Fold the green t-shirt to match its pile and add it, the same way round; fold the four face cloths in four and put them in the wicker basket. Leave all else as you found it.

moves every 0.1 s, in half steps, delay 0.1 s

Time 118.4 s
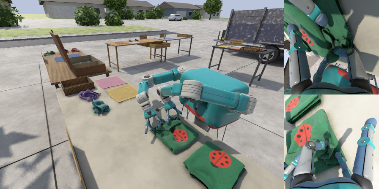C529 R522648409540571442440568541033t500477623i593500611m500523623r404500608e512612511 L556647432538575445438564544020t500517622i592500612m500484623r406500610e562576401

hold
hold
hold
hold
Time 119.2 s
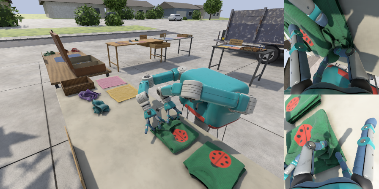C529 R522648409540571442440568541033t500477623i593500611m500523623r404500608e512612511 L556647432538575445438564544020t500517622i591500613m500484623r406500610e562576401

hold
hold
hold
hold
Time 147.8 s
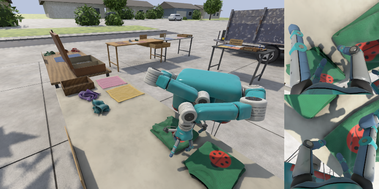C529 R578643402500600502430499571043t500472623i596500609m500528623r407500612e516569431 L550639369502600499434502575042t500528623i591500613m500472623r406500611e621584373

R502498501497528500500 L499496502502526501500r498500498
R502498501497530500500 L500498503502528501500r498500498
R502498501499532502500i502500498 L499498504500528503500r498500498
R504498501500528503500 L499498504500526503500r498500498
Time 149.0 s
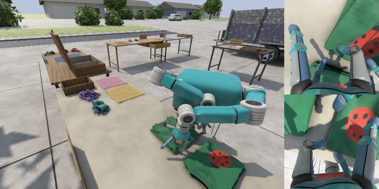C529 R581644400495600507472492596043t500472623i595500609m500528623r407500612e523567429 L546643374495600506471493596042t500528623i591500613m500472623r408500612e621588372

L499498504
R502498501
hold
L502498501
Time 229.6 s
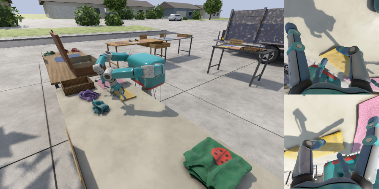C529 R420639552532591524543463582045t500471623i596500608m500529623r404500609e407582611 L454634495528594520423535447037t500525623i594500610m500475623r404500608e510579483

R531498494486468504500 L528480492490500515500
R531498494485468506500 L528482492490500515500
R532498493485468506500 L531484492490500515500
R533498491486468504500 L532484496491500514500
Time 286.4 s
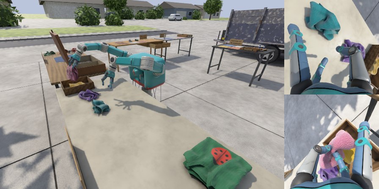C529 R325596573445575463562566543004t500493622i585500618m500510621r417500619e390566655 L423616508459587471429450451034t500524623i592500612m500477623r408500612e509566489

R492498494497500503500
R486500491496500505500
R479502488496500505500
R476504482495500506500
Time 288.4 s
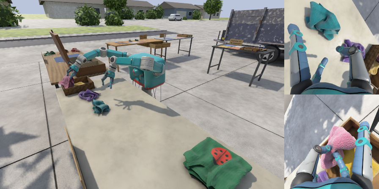C529 R317621568439568459556573539004t500492623i585500618m500510621r417500619e386578651 L423616508459587471429450451034t500524623i592500612m500477623r408500612e509566489

R527522518505500491500e500492516
R521520515505500494500
R517514511504500495500
R512512510502500494500
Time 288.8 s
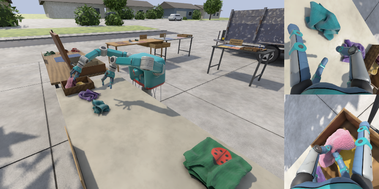C529 R322626572443573461560569541004t500493623i585500618m500510621r417500619e386577656 L423616508459587471429450451034t500524623i592500612m500477623r408500612e509566489

R509506508
R507502504
hold
hold
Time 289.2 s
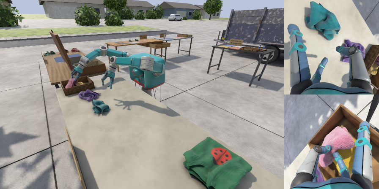C529 R324628573445574462561567542004t500493623i585500618m500510621r417500619e386577657 L423616508459587471429450451034t500524623i592500612m500477623r408500612e509566489

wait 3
R505500504501500498500
R508504506503500497500
R515510510504500495500
R520516514505500494500
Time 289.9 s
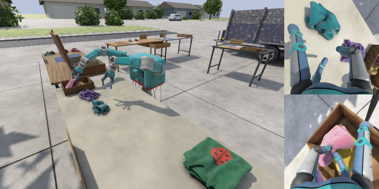C529 R325629574446576463562566543004t500493623i585500618m500510621r417500619e386577657 L423616508459587471429450451034t500524623i592500612m500477623r408500612e509566489

R523520516506500492500
R526522519505500491500
R526524519505500491500
R526524519506500490500
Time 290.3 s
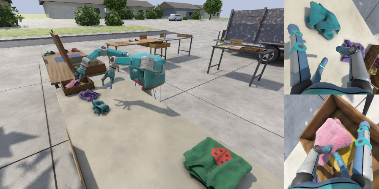C529 R330634577451580466566560545004t500493622i585500618m500510621r417500619e385577660 L423616508459587471429450451034t500524623i592500612m500477623r408500612e509566489

R527522518509500489500
R527520518509500489500
R524520518506500490500
R523518516505500491500
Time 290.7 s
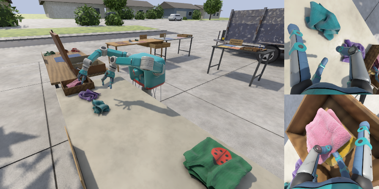C529 R336640581457586471570552549004t500493622i585500618m500510621r417500619e385578662 L423616508459587471429450451034t500524623i592500612m500477623r408500612e509566489

R518512513505500494500
R512506507504500495500
hold
hold
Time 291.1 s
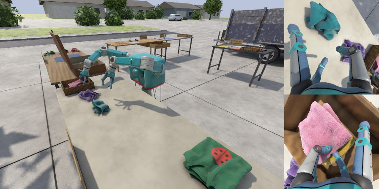C529 R339643583461588473572547550004t500493622i585500618m500511622r417500619e385579663 L423616508459587471429450451034t500524623i592500612m500477623r408500612e509566489

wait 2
R500494500
R498492499499502502500
R495486496
R492482494497500503500
R486476491496500505500
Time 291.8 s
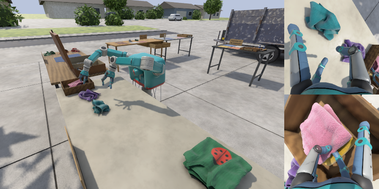C529 R338642583461588473573548550004t500493622i585500618m500511622r417500619e385578663 L423616508459587471429450451034t500524623i592500612m500477623r408500612e509566489

R485470490496500507500
R482464487495500509500
R479460485492500509500
R477454484492500509500
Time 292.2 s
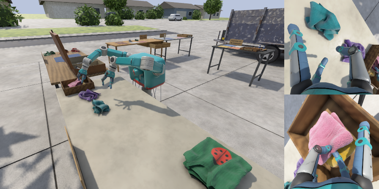C529 R334636580456585471570553548004t500493622i585500618m500510621r417500619e385577662 L423616508459587471429450451034t500524623i592500612m500477623r408500612e509566489

R474450484493500512500
R476448482493500512500
R477446484493500512500e506484490
R479444485490500512500e507482495
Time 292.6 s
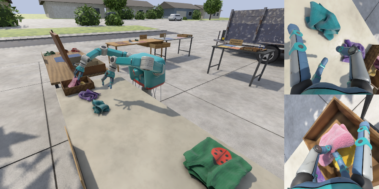C529 R328626576450580466565561545004t500493622i585500618m500510621r417500619e386576660 L423616508459587471429450451034t500524623i592500612m500477623r408500612e509566489

R480442486488500514500
R479442488491500514500
R480442486491500514500
R479446485491500514500
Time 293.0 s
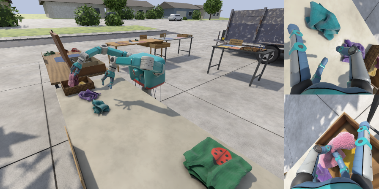C529 R323615573443572461559569541004t500493623i585500618m500510621r417500619e387572658 L423616508459587471429450451034t500524623i592500612m500477623r408500612e509566489

R476450485491500514500
R471452481489500517500
R470456477487500518500
R465458476487500518500
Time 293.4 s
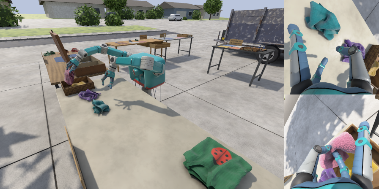C529 R317604568436562456551578536004t500492623i585500618m500509621r417500619e388571655 L423616508459587471429450451034t500524623i592500612m500477623r408500612e509566489

R462460473487500518500
R461468472487502518500
R459478471487502518500
R459488474487500518500
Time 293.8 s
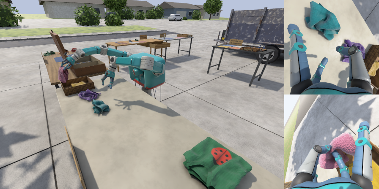C529 R309596562428549451540587528004t500492623i585500618m500509620r417500619e388573648 L423616508459587471429450451034t500524623i592500612m500477623r408500612e509566489

R462496476486500520500
R467498477487500518500m500482489
R471502478489500517500
R474502481490500515500
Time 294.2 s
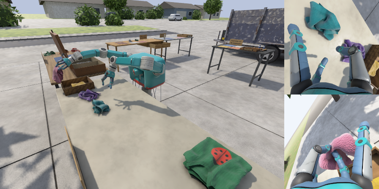C529 R300595557423535447528594520003t500491623i585500618m500508620r417500619e389579639 L423616508459587471429450451034t500524623i592500612m500477623r408500612e509566489

R478502486490500512500
R483500489492500509500
R488502493495500509500
R493500496
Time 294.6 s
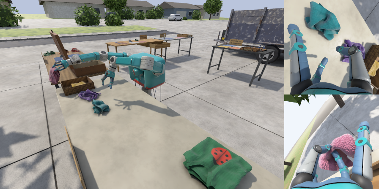C529 R295596553420524445520597513003t500491623i585500618m500508620r417500619e391586631 L423616508459587471429450451034t500524623i592500612m500477623r408500612e509566489

R496500499497500503500
hold
hold
hold
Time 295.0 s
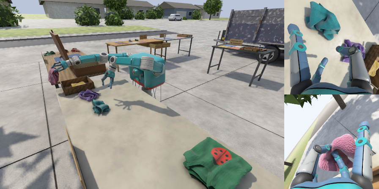C529 R293596552419521444517598512003t500491623i585500618m500508620r417500619e393589627 L423616508459587471429450451034t500524623i592500612m500477623r408500612e509566489

hold
hold
R503494500
hold
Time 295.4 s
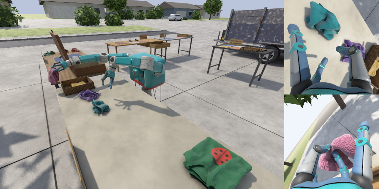C529 R293596552419521444517598512003t500491623i585500618m500508620r417500619e393589627 L423616508459587471429450451034t500524623i592500612m500477623r408500612e509566489

R502494501
hold
hold
hold
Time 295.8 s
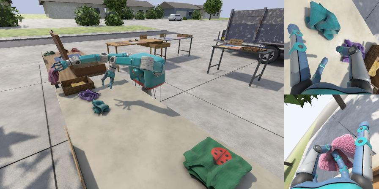C529 R293596552419521444517598512003t500491623i585500618m500508619r417500619e393589627 L423616508459587471429450451034t500524623i592500612m500477623r408500612e509566489

hold
hold
hold
hold
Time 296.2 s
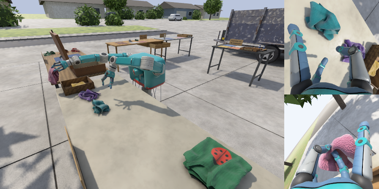C529 R293596552419521444517598512003t500491623i585500618m500508619r417500619e393589626 L423616508459587471429450451034t500524623i592500612m500477623r408500612e509566489

hold
R502498501
R502502501
R502510501
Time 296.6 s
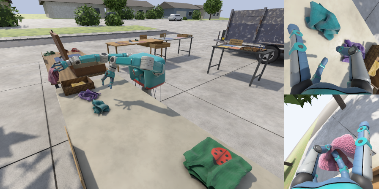C529 R293596552419521444517598512003t500491623i585500618m500508619r417500619e393589626 L423616508459587471429450451034t500524623i592500612m500477623r408500612e509566489

R502516501501500498500
R502522501
R503528500
R503534503501500498500
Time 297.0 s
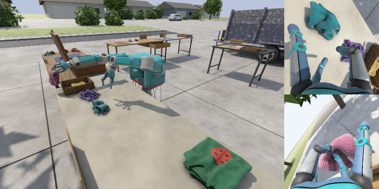C529 R293601552420522445518598513003t500491623i585500618m500508619r417500619e393591627 L423616508459587471429450451034t500524623i592500612m500477623r408500612e509566489

R502536504
R503536503503500497500
R504538501503500497500
R507540504502500494500
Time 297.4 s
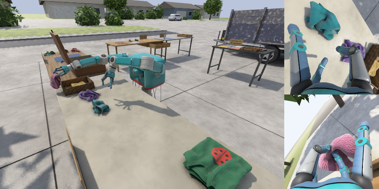C529 R294610552420524445520597514003t500491623i585500618m500508620r417500619e392594628 L423616508459587471429450451034t500524623i592500612m500477623r408500612e509566489

R511538509504500493500
R515534513505500494500
R521530515505500494500
R527524518505500491500e482482540
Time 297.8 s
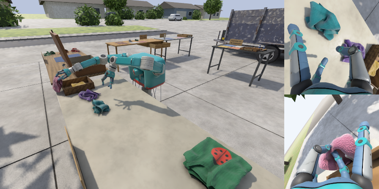C529 R296619554421530446524595517003t500491623i585500618m500508620r417500619e389595633 L423616508459587471429450451034t500524623i592500612m500477623r408500612e509566489

R530518520506500490500
R533514523509500489500
R536516525509500489500
R535510524507500488500
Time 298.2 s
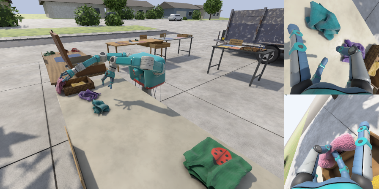C529 R303624558424539448532592522004t500491623i585500618m500508620r417500619e386591642 L423616508459587471429450451034t500524623i592500612m500477623r408500612e509565489

R533506523507500488500
R532506521507500488500
R529504519507500488500
R524502515506500492500
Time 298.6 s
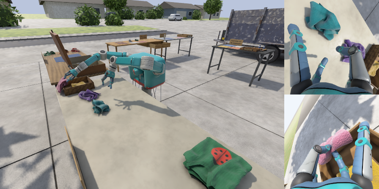C529 R310627563428548450540588527004t500491623i585500618m500508620r417500619e385587650 L423616508459587471429450451034t500524623i592500612m500477623r408500612e509565489

R520500514505500494500e499486510
R514500509e502486507
R508496506501500498500t500517489
hold
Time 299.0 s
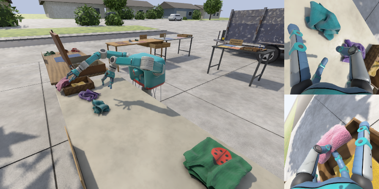C529 R313628565430553452543585530004t500491623i585500618m500509620r417500619e385584653 L423616508459587471429450451034t500524623i592500612m500477623r408500612e509566489

hold
hold
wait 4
R500494500
R500488500
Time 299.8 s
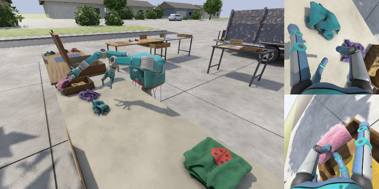C529 R313628566430553452543585530004t500491623i585500618m500509620r417500619e385583654 L423616508459587471429450451034t500524623i592500612m500477623r408500612e509566489

R500480497501500498500
R497474497
R497468497501500498500
R496460499501500498500
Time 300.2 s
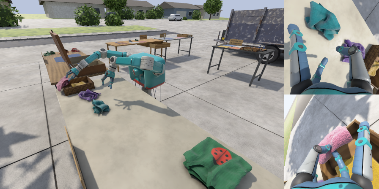C529 R313625565430554452544584530004t500491623i585500618m500509620r417500619e385582652 L423616508459587471429450451034t500524623i592500612m500477623r408500612e509566489

R497452497501500496500
R498448499501500496500
R500444500504500495500
R503438503506500492500
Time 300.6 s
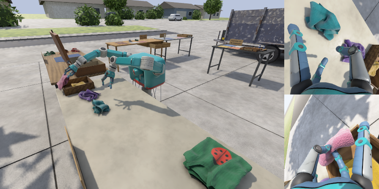C529 R312616564432556453546583531004t500491623i585500618m500509620r417500619e386578651 L423616508459587471429450451034t500524623i592500612m500477623r408500612e509566489

R515430510509500486500
R532426521511500483500
R547432531514500480500
R556444536515498479500
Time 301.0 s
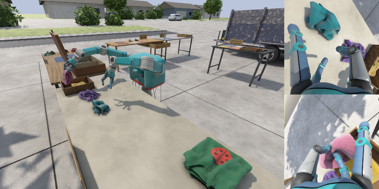C529 R315602567437565457553576536004t500492623i585500618m500509621r417500619e388572650 L423616508459587471429450451034t500524623i592500612m500477623r408500612e509566489

R556466539513500482500
R556484539511500483500
R559492539511500483500
R563492540510500485500t500517489m500481487e509474539
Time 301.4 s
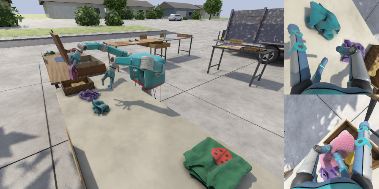C529 R327594575447577464563564544004t500492623i585500618m500509621r417500619e390565656 L423616508459587471429450451034t500524623i592500612m500477623r408500612e509566489

R566492543510500485500
R569494542510500485500
R570494544510500485500
R570494544510500485500
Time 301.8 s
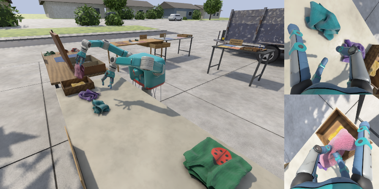C529 R341594584456585470570553548004t500492623i585500618m500510621r417500619e392560666 L423616508459587471429450451034t500524623i592500612m500477623r408500612e509566489

R572494542510500485500
R573496543510500485500
R572496545510500485500
R569496542510500485500e513486532
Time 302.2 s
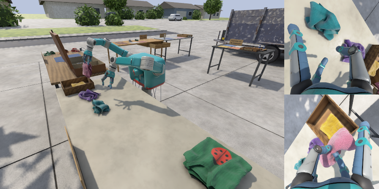C529 R357593593466591476575541551004t500493623i585500618m500510621r417500619e394557675 L423616508459587471429450451034t500524623i592500612m500477623r408500612e509566489

R567500541510500488500
R567502541509500489500
R567508541507500488500
R567512541507500488500
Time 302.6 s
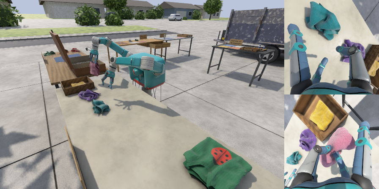C529 R372594602474595483578531554004t500493622i585500618m500510621r417500619e397555682 L423616508459587471429450451034t500524623i592500612m500477623r408500612e509566489

R567514541506500490500
R567518541506500490500
R564520538509500489500
R563520534509500489500e511498525
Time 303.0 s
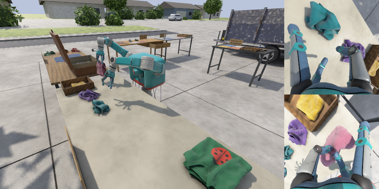C529 R387598611482598488581522555004t500493622i585500618m500510622r417500619e399556690 L423616508459587471429450451034t500524623i592500612m500477623r408500612e509566489

R558522533506500490500
R552522531505500491500
R545522527504500493500
R539522522504500495500
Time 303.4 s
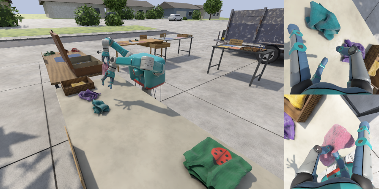C529 R400603619489599493582513556004t500493622i585500618m500511622r417500619e401557695 L423616508459587471429450451034t500524623i592500612m500477623r408500612e509566489

R533522517504500495500
R528520516504500495500
R522516514
R518512510501498496500
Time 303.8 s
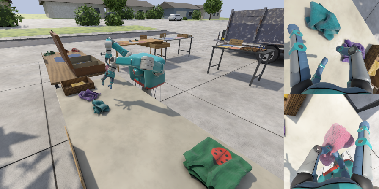C529 R407609623492600495582509556004t500494622i585500618m500511622r417500619e401558697 L423616508459587471429450451034t500524623i592500612m500477623r408500612e509566489

R512506505
R507502504501500498500
hold
hold
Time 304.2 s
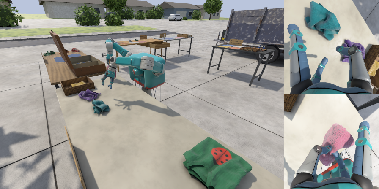C529 R410611624494600496582507557004t500494622i585500618m500511622r417500619e401559698 L423616508459587471429450451034t500524623i592500612m500477623r408500612e509566489

hold
hold
R502498501
R502500501
